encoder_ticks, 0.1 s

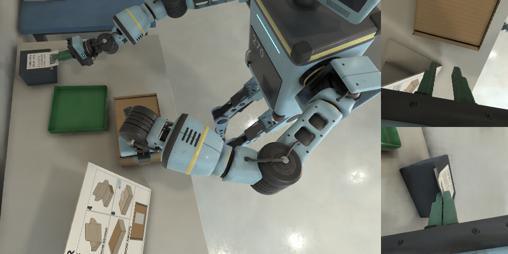R joints 92 18 -101 36 -20 -22 30, 834 -276 82, 97 -4 -23, 23 -1 97, 0. L joints 114 33 -93 72 95 -90 -56, 597 237 170, 0 -1 -100, -100 7 0, 28. Torso joints 461. Base. Camera 620 482 859, -24 -39 -89, -95 29 13
3096,2258,903,2458,1824,1797,2384,0,3348,2423,988,2862,3125,1020,1414,28,461,0,0,2048

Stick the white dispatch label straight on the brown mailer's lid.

3111,2275,888,2495,1874,1784,2347,0,3348,2424,988,2864,3125,1020,1416,28,461,0,0,2048
